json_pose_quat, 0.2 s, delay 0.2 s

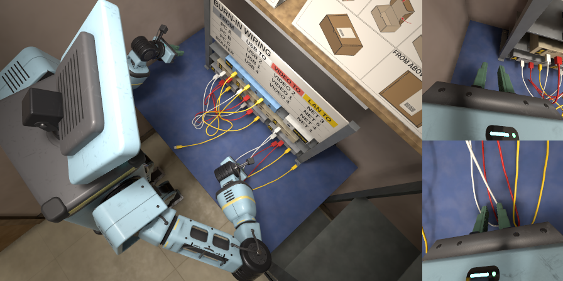R 391 -310 44, 42 -2 -91, -2 -100 1, 20. L 513 244 185, 72 0 -70, -1 -100 -1, 24. Base. Camera 161 -379 1166, 19 21 -96, 76 -65 0
{"right": {"position": [0.391, -0.310, 0.044], "rotation": [0.008, 0.977, -0.010, 0.213], "gripper": 0.020}, "left": {"position": [0.513, 0.244, 0.185], "rotation": [0.001, -0.921, 0.003, -0.389], "gripper": 0.024}, "base": [0.000, 0.000, 0.000]}

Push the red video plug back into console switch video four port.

{"right": {"position": [0.390, -0.310, 0.036], "rotation": [0.001, 0.977, 0.021, 0.213], "gripper": 0.023}}
